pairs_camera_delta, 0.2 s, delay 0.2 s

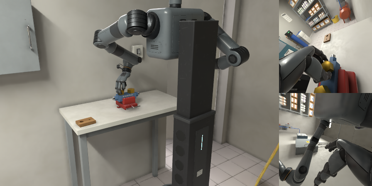R 149 -264 1512, -94 4 35, -33 -44 -84, 96, tips 17 -13 122, 29 106 123, 6 107 125, -18 107 121. L -126 -12 1603, 2 96 29, 40 -27 88, 33, tips 17 -22 123, 26 -73 124, 6 -70 124, -14 -43 56. Base. Camera 1420, -1 -96 -29

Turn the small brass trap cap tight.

R: position x=+0 y=+0 z=+0 thumb thumb_x=+0 thumb_y=+0 thumb_z=+0 | L: position x=-1 y=-1 z=+1 rotation rx=+0.1 ry=-9.9 rz=-2.9 grip=+7 thumb thumb_x=+0 thumb_y=+5 thumb_z=+0 index index_x=+0 index_y=-4 index_z=+0 middle middle_x=+0 middle_y=-5 middle_z=+0 ring ring_x=+0 ring_y=+0 ring_z=+0 | base forward=+0 left=+0 turn_left=+0.0
